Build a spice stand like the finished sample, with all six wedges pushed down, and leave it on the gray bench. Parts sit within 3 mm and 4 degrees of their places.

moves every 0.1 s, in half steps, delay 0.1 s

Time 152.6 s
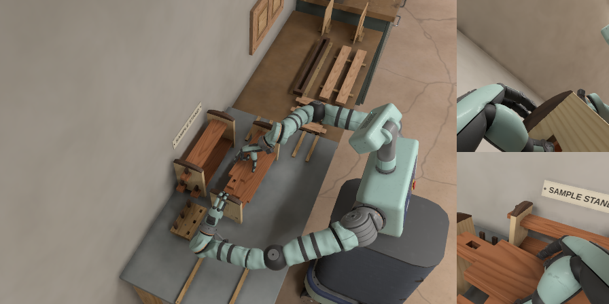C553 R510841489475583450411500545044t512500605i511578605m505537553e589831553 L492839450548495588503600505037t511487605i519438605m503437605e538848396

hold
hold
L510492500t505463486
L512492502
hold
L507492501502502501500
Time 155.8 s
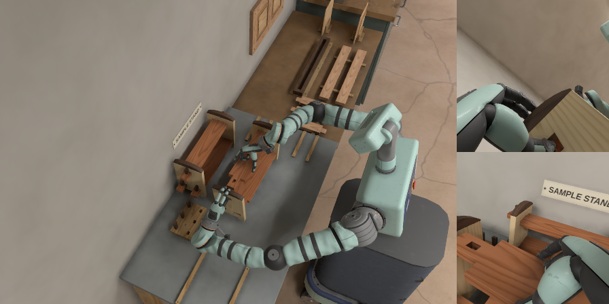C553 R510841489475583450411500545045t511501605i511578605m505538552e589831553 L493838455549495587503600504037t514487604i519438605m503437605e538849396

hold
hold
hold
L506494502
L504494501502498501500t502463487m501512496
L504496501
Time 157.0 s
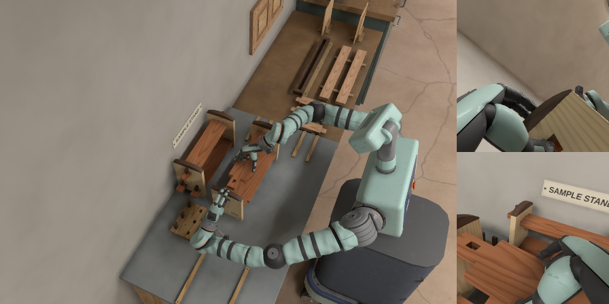C553 R510841489475583450411500545045t511501605i511578605m505538552e589831553 L493839454548495588502600505037t512487604i519438605m503437605e537849397

L510492500
L511492499
L511494499
L512494502
L511494506
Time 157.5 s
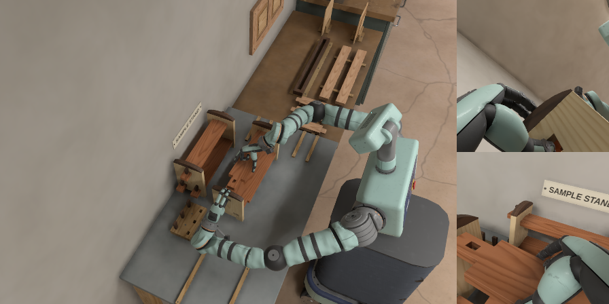C553 R510841488475583450411500545045t511501605i511578605m505538552e589831553 L494838454548495588502600505037t512487604i519438605m503437605e538849395

L511492509
L511492512
L511494509
L511494509
hold
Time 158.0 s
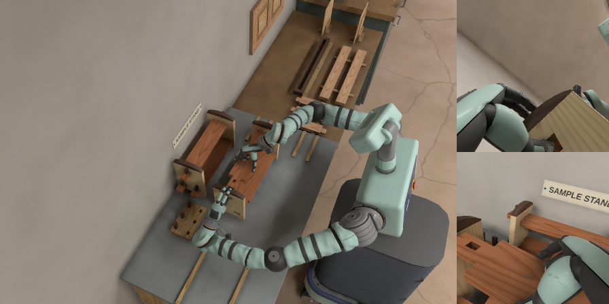C553 R510841489475583450411500545045t511501605i511578605m505538552e589831553 L495838456548495588502600505037t512487604i519438605m503437605e538849395

hold
hold
L506494499
L504494498
hold
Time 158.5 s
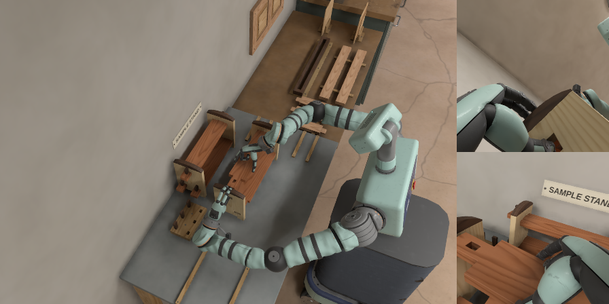C553 R510841489475583450411500545045t510501605i511578605m505538552e589831553 L495838456548495588501600504037t513487604i519438605m503437605e538849394

L507494503
L509494508
L511494509
L511492509
L509492508
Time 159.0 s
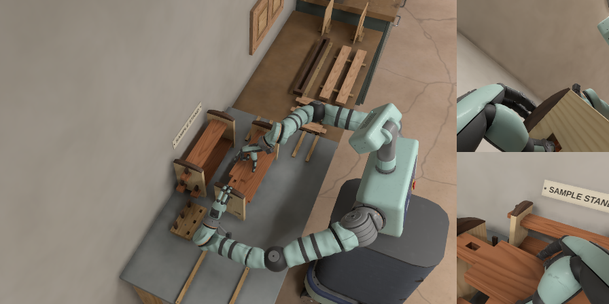C553 R510841488476583450410500545045t510500605i511578605m505538552e589831553 L495838457548495588502600504037t513487604i519438605m503437605e538849395

hold
hold
L507494501
Rt505538495
hold
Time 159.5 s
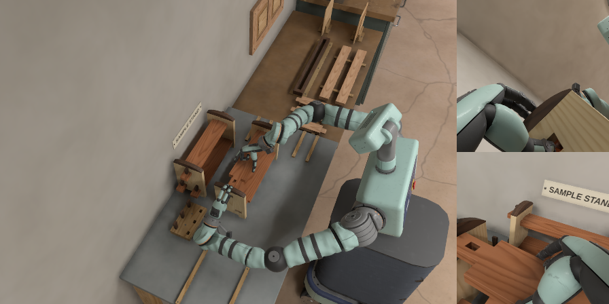C553 R510841489476583450410500545045t510500605i511578605m505538552e589831553 L496838458548495588502600504037t513487604i519438605m503437605e538849395

R504496501 L506494499503500500500
R504500498503500500500 L505496497504500501500
R503504497505500497500 L504496495506500499500
R501508496505500497500 L502494494
R501512496507502498500 L502494494504500498500
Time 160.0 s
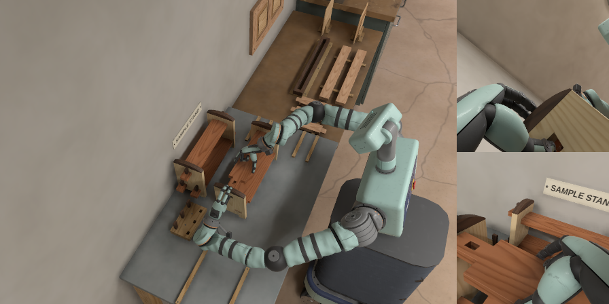C553 R510843488477585452410501544045t511501605i512578605m505538552e589831552 L495839457548493587502600507037t513487604i519438605m503437605e538850395

R501510498507502498500 L504494495
R501506498505500497500
R504504498504500498500
hold
hold
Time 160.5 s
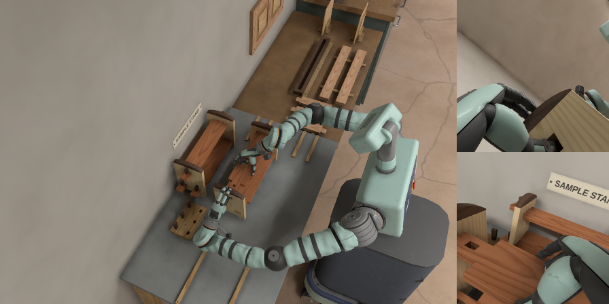C553 R509846487479587456410500545045t511501605i512578605m505538552e588831550 L495839456548492587503600508037t513487604i519438605m503437605e538850396

hold
hold
hold
hold
Li498523493m501513496
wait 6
L507492501502500501500
L507492503499500502500
L509490505497500503500
L509490505496500502500
